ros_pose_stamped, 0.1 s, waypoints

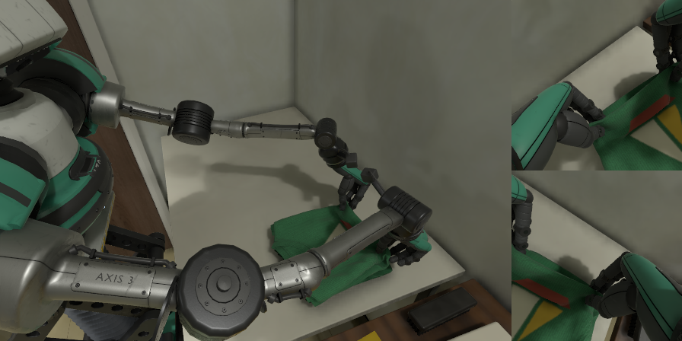R 669 -153 853, -25 16 -95, 96 13 -23, 1, tips 17 36 125, 22 52 126, 4 51 125, -13 47 122, -28 49 109. L 653 -7 853, -25 -19 -95, -97 5 25, 3, tips 11 -36 125, 22 -52 126, 3 -55 126, -13 -49 122, -27 -49 109. Base. Camera 330 -482 1419, 14 78 -62, 97 -24 -8
right_pose: {position: {x: 0.6695, y: -0.1528, z: 0.8531}, orientation: {x: -0.658, y: -0.738, z: 0.022, w: 0.149}}
right_gripper: {position: 0.0009}
right_thumb: {thumb_x: 0.0173, thumb_y: 0.0356, thumb_z: 0.1250}
right_index: {index_x: 0.0216, index_y: 0.0517, index_z: 0.1261}
right_middle: {middle_x: 0.0043, middle_y: 0.0512, middle_z: 0.1251}
right_ring: {ring_x: -0.0125, ring_y: 0.0472, ring_z: 0.1220}
right_little: {little_x: -0.0276, little_y: 0.0493, little_z: 0.1092}
left_pose: {position: {x: 0.6531, y: -0.0072, z: 0.8531}, orientation: {x: 0.688, y: -0.708, z: -0.021, w: 0.158}}
left_gripper: {position: 0.0028}
left_thumb: {thumb_x: 0.0106, thumb_y: -0.0359, thumb_z: 0.1246}
left_index: {index_x: 0.0220, index_y: -0.0521, index_z: 0.1262}
left_middle: {middle_x: 0.0026, middle_y: -0.0552, middle_z: 0.1261}
left_ring: {ring_x: -0.0132, ring_y: -0.0487, ring_z: 0.1220}
left_little: {little_x: -0.0272, little_y: -0.0485, little_z: 0.1090}
base: {forward: 0.0000, left: 0.0000, turn_left: 0.000}

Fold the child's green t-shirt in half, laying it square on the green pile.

right_pose: {position: {x: 0.6717, y: -0.1533, z: 0.8446}, orientation: {x: -0.655, y: -0.741, z: 0.017, w: 0.146}}
right_gripper: {position: 0.0000}
right_thumb: {thumb_x: 0.0198, thumb_y: 0.0752, thumb_z: 0.1035}
right_index: {index_x: 0.0183, index_y: 0.0271, index_z: 0.1136}
right_middle: {middle_x: 0.0049, middle_y: 0.0411, middle_z: 0.1198}
right_ring: {ring_x: -0.0125, ring_y: 0.0470, ring_z: 0.1219}
right_little: {little_x: -0.0277, little_y: 0.0500, little_z: 0.1092}
left_pose: {position: {x: 0.6558, y: -0.0056, z: 0.8436}, orientation: {x: 0.689, y: -0.707, z: -0.021, w: 0.157}}
left_gripper: {position: 0.0000}
left_thumb: {thumb_x: 0.0206, thumb_y: -0.0762, thumb_z: 0.1038}
left_index: {index_x: 0.0192, index_y: -0.0288, index_z: 0.1153}
left_middle: {middle_x: 0.0046, middle_y: -0.0425, middle_z: 0.1203}
left_ring: {ring_x: -0.0126, ring_y: -0.0484, ring_z: 0.1220}
left_little: {little_x: -0.0275, little_y: -0.0493, little_z: 0.1090}
base: {forward: -0.0001, left: -0.0006, turn_left: 0.000}
